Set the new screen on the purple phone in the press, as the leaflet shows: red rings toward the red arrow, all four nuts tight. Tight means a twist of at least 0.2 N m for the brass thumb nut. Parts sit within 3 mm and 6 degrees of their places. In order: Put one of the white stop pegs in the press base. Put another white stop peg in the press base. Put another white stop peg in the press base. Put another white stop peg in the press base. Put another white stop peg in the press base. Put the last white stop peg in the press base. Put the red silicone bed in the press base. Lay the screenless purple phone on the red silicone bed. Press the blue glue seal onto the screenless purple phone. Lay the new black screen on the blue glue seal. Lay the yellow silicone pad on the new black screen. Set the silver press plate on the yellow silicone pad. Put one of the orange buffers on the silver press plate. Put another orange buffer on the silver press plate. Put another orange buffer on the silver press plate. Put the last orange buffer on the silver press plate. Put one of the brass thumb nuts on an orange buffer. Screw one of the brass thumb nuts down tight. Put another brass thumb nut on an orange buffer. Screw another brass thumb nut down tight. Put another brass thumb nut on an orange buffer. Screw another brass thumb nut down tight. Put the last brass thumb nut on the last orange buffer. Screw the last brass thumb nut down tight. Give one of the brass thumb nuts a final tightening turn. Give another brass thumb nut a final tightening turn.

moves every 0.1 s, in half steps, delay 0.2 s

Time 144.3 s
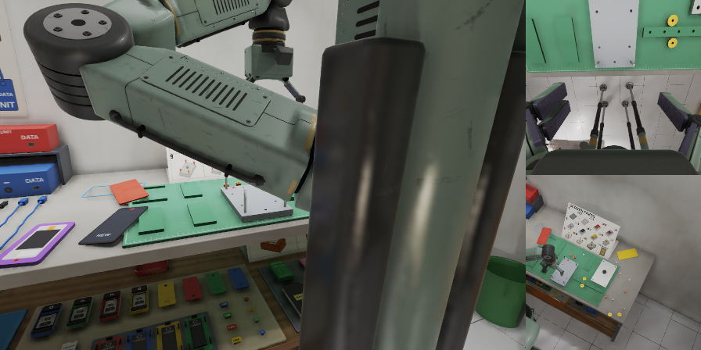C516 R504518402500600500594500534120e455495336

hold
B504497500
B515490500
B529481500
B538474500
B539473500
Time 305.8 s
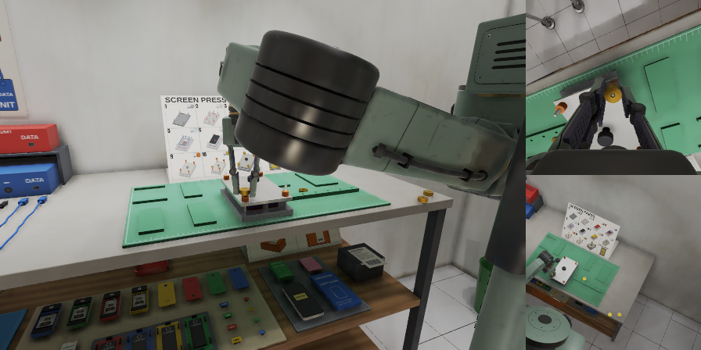C516 R492551400500600500401500511023e510504313

R504500502501610498500e497508501
R504500502500608500500e502494501
R504500502500610500500
R502500501498612499500e500498500
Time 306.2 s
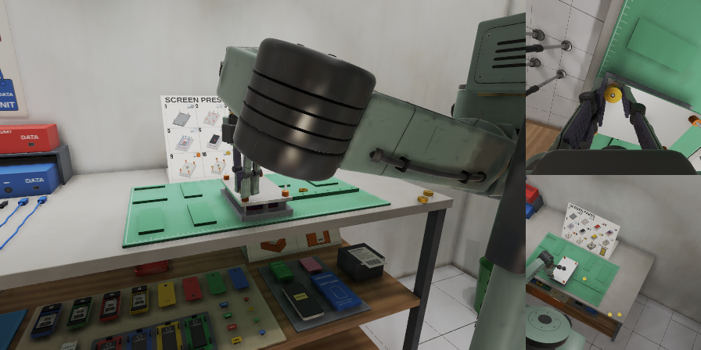C516 R492551400500600500437500578023e510505313

R503500499499608497500e503490499
R503500499498606499500
R503500499498608499500e500500500
R503500499500610500500e502496501
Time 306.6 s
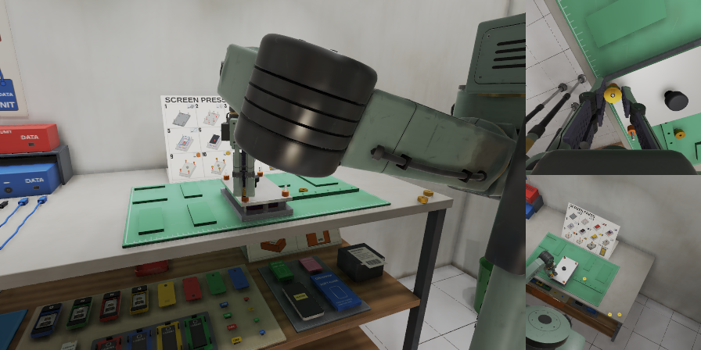C516 R492551401500600500511500599023e510504313

R503500499500606500500
R501500498498584499500
R501500498498554499514
R501500498500528500508
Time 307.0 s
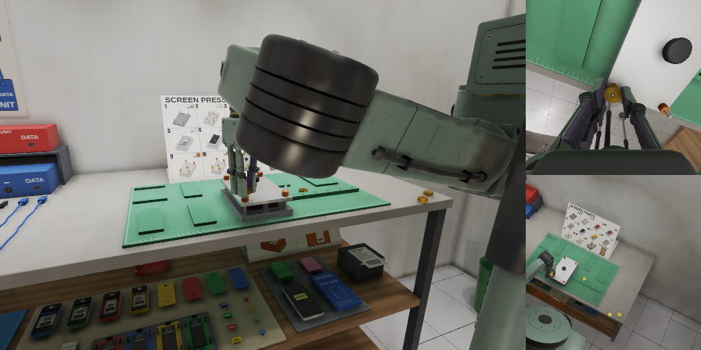C516 R492551401499600500578500563023e510505313

R500500500500510500500
hold
R500500500500492500500
R500500500500456500500
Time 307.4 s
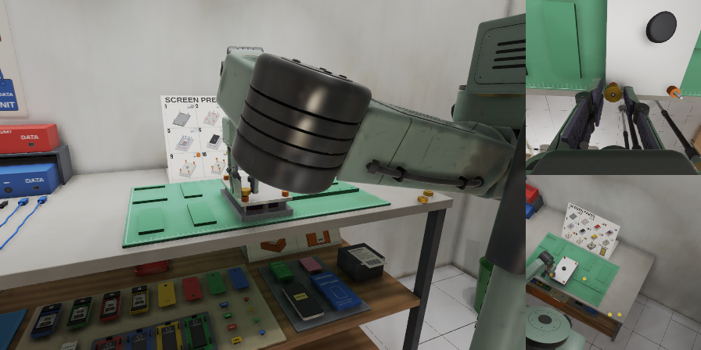C516 R492551400500600500591500541032e509507313

R500500500500418500500e510468497
R500500500500398500500
R500500500500392500500
R500500500500392500500
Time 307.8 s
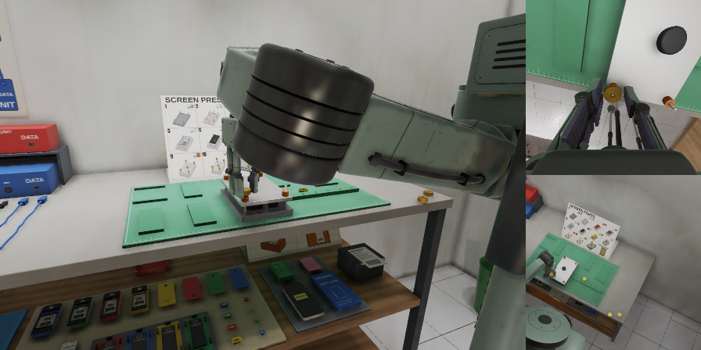C516 R492551401500600500576500566031e510504313

R500500500500392500500
R501500498500392500500
R501500498500392500500
R500498500500392500500e504488500
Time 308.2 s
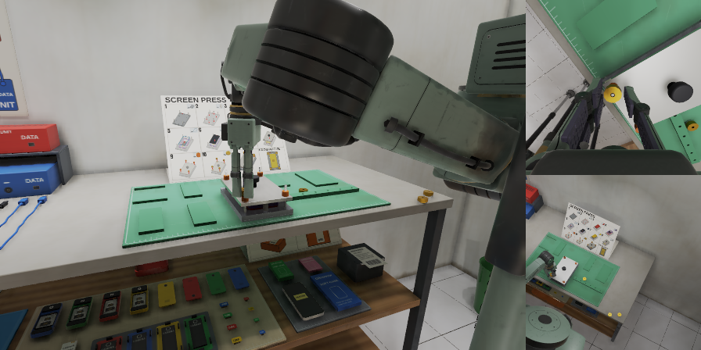C516 R492551401500600500508501600031e512497313

R500500500500394500500
R499500502502392501500e496510498
R500500500500392500500
R500500500500394500500e498506499
